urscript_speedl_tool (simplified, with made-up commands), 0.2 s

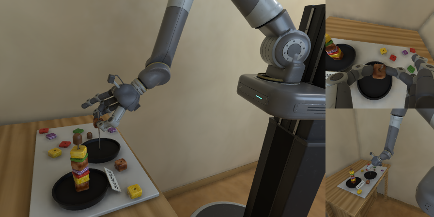R -209 306 649, -72 64 -28, -45 -12 89, 27, tips 0 -27 158, 30 95 177, 0 24 160, -30 102 174. Base. Camera 443, 2 35 94, 100 -7 0

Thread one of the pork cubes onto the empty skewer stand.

speedl(in_tool([-0.152, -0.023, 0.126, 0.00, 0.00, 0.00]), a=5)
rq_move(234)
set_thumb([0.000, 0.000, 0.000])
set_index([0.000, 0.000, 0.000])
set_middle([0.000, 0.000, 0.000])
set_ring([0.000, 0.000, 0.000])
set_base([0.000, 0.000, 0.00])
